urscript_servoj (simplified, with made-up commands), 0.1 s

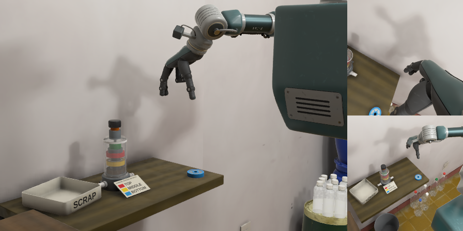R joints 100 47 -93 113 -117 77 -110, 558 -103 235, 0 1 -100, 100 0 0, 96, tips 15 -10 124, 24 100 125, 6 103 125, -10 40 67, -21 39 60. Torso joints 732. Base. Camera -334 798 412, 70 -69 -19, -70 -71 0
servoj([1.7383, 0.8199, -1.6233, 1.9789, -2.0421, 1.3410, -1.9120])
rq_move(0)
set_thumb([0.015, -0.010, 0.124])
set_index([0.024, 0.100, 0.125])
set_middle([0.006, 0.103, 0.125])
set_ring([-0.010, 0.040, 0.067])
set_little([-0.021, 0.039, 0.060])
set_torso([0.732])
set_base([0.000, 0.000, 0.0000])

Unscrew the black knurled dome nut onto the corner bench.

servoj([1.7534, 0.7475, -1.6176, 1.9515, -2.0450, 1.4116, -1.8177])
rq_move(54)
set_thumb([0.015, 0.003, 0.124])
set_index([0.024, 0.088, 0.126])
set_middle([0.006, 0.091, 0.125])
set_ring([-0.010, 0.041, 0.066])
